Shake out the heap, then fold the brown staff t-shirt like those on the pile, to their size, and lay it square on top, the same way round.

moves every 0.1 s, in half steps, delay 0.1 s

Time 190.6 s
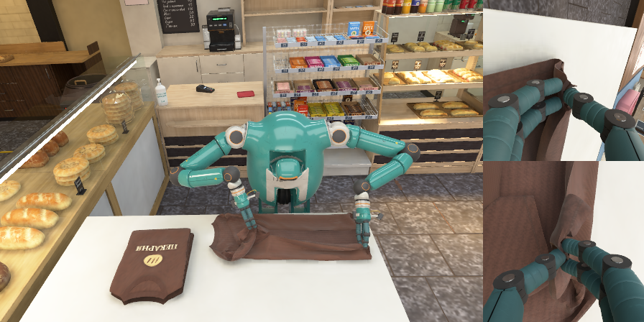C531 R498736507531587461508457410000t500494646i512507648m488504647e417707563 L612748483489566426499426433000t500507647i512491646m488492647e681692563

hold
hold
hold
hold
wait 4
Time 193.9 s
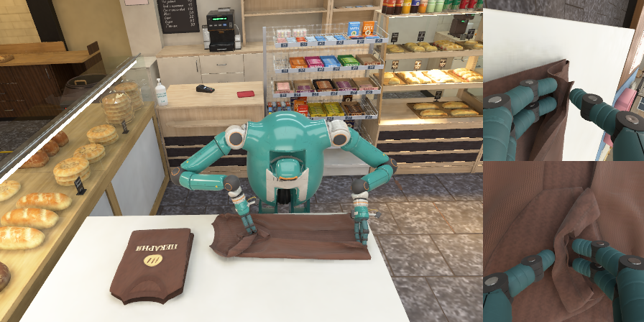C531 R499752518532591474506471405029t500477645i512522646m488522647e416712570 L612750487489564424500423436020t500520645i512482646m488482647e671724584

hold
Lm500501500
Ri500499500
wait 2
R499500510506498500500 L500498508510500501500
R497500520514498497500 L501498516520502501500
R495498524516498497500 L501496518524504503500
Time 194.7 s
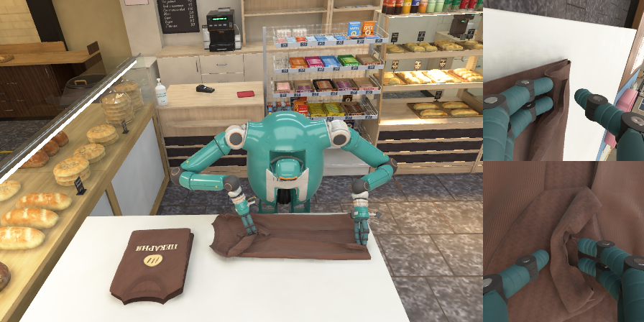C531 R498752519533592478507474404030t500476645i512523646m488523647e416711570 L612750488489567427500426432022t500520645i512481647m488481647e673722582

R497498526516496497500 L503498518524502503500
R497498526516496495500 L501498518522502503500
R495500524516498495500 L501498516522502503500
R495500524516498497500 L503498516524502503500
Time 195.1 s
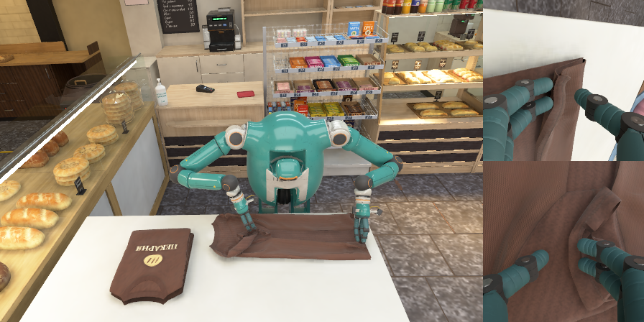C531 R498752525536593489508485401030t500476645i512523646m488523647e414709571 L612750493486579440499439421022t500520645i512481647m488481647e675716577

R495494524516496497500t500496500i500505500m500505500 L503496516524504505500t500504500i500496500m500495500
R485476517514496495500t500493500i500508500m500507500 L505482516528504504500t500509500i500491500m500491500
R471458510512498493500 L507462514532504506500i500492500
R466448506512498491500m500504500 L507454512534504506500
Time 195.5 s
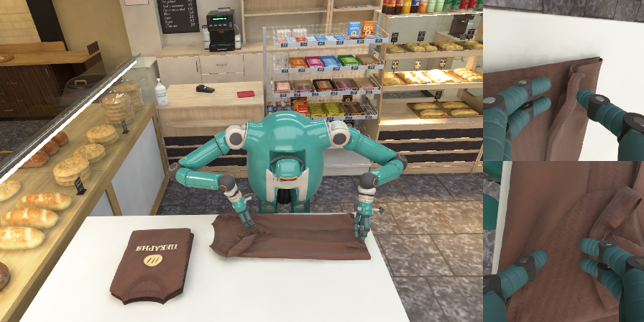C531 R495748530539592500510496401040t500471645i512528647m488528647e412703573 L613747497482589457498456410034t500526645i512475647m488476647e678709571

R464446502510498491500t500496500i500504500m500504500 L507452512534504506500t500503500i500497500m500496500
R455442483506504496500t500494500i500506500m500506500 L502450504530504502500t500508500i500492500m500491500
R448434463502512500500t500495500i500505500 L498448494526502497500m500492500
R443430451500516500500 L495448490524500493500
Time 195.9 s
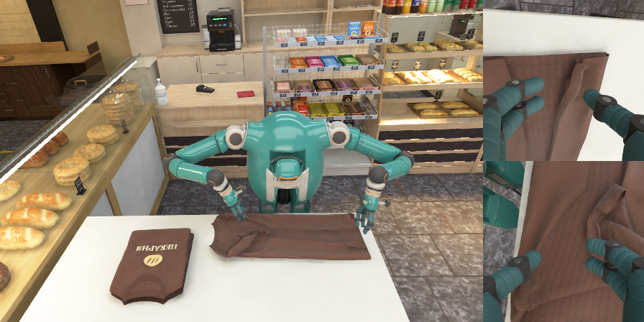C531 R486736528543590504508501400051t500465645i512533647m488533647e408692576 L614737499479596479496478402048t500533645i512469647m488468647e677701559

R443432449498516500500 L493446488524502493500e486452433
R443432451498516500500 L493446490524502493500e486440439
R447436455500514502500 L495450490522500495500e485444447
R468460472500508502500 L498468494514500497500e490468469
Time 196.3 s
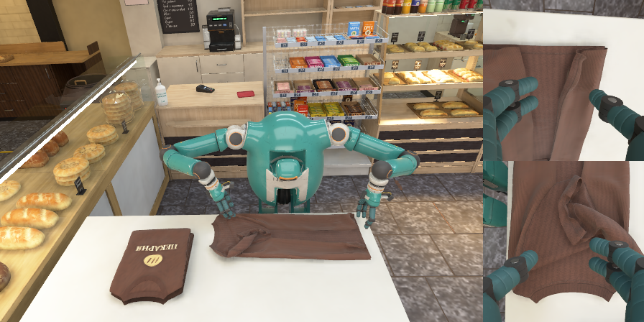C531 R474720517543590498496500400055t500464645i512535647m488535647e406683576 L613725497485599497495496400054t500536645i512465647m488465647e674690546

R489488491
hold
hold
R500502500
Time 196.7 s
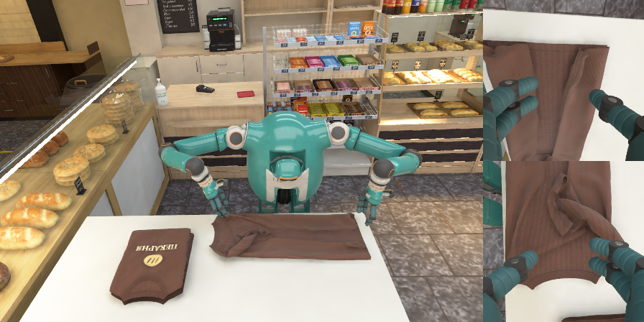C531 R471717515542591498494500400055t500464645i512535647m488535647e406682576 L613722497485599501495500400055t500537645i512465647m488465647e674689544

hold
hold
R500502500
hold
